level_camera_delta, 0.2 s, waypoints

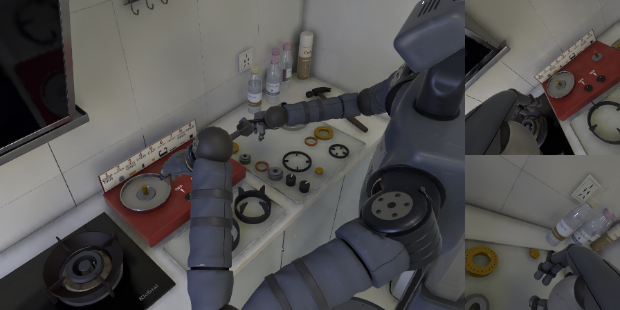R 74 939 1140, -5 99 15, -18 -16 97, 22, tips 15 28 125, 24 66 125, 6 65 125, -10 40 66, -21 39 60. L -109 660 620, 0 100 0, 69 0 -72, 96, tips 15 12 123, 21 -106 124, 4 -106 125, -13 -107 122, -28 -104 102. Base. Camera 1026, -2 67 74, 100 3 0

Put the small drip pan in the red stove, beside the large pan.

R536507534495516499501t500499500m500501500r500500500l500500500 L500500500 B500500500
